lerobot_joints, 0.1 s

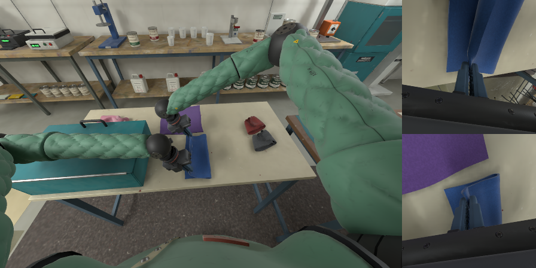R joints 99 11 -121 103 -88 88 90, 653 14 44, -1 -48 -88, -2 -88 48, 4. L joints 68 48 -95 139 63 -59 92, 443 20 44, -1 -47 -88, -3 -88 47, 4. Torso joints 686. Base. Head -5 48. Camera 136 -5 625, 66 -6 -75, -9 -100 0
{"right_j1.pos": 99.0, "right_j2.pos": 11.3, "right_j3.pos": -121.3, "right_j4.pos": 103.3, "right_j5.pos": -87.9, "right_j6.pos": 88.1, "right_j7.pos": 90.4, "right_grip.pos": 4, "left_j1.pos": 68.1, "left_j2.pos": 47.5, "left_j3.pos": -95.3, "left_j4.pos": 139.2, "left_j5.pos": 62.9, "left_j6.pos": -59.3, "left_j7.pos": 91.5, "left_grip.pos": 4, "t1.pos": 685.7, "forward.pos": 0.0, "left.pos": 0.0, "turn_left.pos": 0.0, "pan.pos": -4.9, "tilt.pos": 48.0}

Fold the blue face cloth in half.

{"right_j1.pos": 98.3, "right_j2.pos": 9.4, "right_j3.pos": -122.1, "right_j4.pos": 101.6, "right_j5.pos": -87.5, "right_j6.pos": 89.5, "right_j7.pos": 90.8, "right_grip.pos": 0, "left_j1.pos": 66.4, "left_j2.pos": 49.6, "left_j3.pos": -95.4, "left_j4.pos": 139.0, "left_j5.pos": 62.2, "left_j6.pos": -55.6, "left_j7.pos": 89.2, "left_grip.pos": 0, "t1.pos": 685.9, "forward.pos": 0.0, "left.pos": 0.0, "turn_left.pos": 0.0, "pan.pos": -4.9, "tilt.pos": 48.0}
